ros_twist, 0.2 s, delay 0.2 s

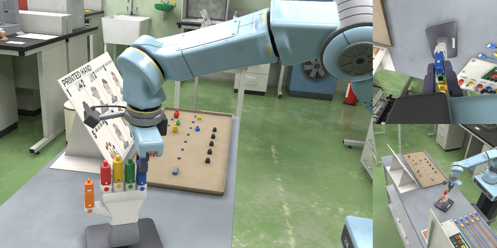R 646 91 1096, 6 -11 -99, -46 88 -12, 17. Base. Camera 468 714 1430, 14 -92 -37, -98 -17 7

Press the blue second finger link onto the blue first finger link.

twist: {linear: {x: -0.002, y: 0.000, z: 0.004}, angular: {x: 0.00, y: 0.00, z: 0.00}}
gripper: {position: 0.027}
cmd_vel: {linear: {x: 0.000, y: 0.000}, angular: {z: 0.00}}
